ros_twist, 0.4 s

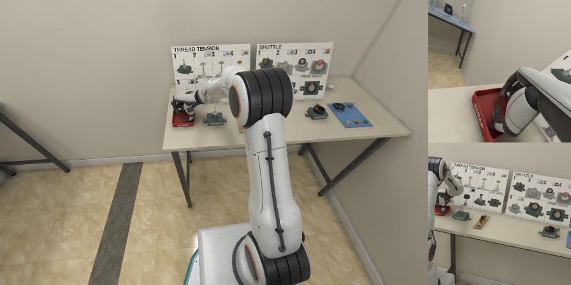R 743 237 12, 10 23 -97, 72 65 23, 13, tips 24 41 155, 25 89 157, 9 62 95, -14 59 84, -31 57 75. Camera 19 148 642, 64 -8 -77, -12 -99 0

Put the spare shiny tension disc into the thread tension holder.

twist: {linear: {x: 0.000, y: 0.000, z: 0.004}, angular: {x: 0.00, y: 0.00, z: 0.00}}
gripper: {position: 0.015}
thumb: {thumb_x: 0.000, thumb_y: -0.002, thumb_z: -0.003}
index: {index_x: 0.000, index_y: 0.004, index_z: -0.002}
middle: {middle_x: 0.000, middle_y: -0.002, middle_z: 0.014}
ring: {ring_x: 0.000, ring_y: -0.001, ring_z: 0.011}
little: {little_x: -0.001, little_y: 0.000, little_z: 0.015}
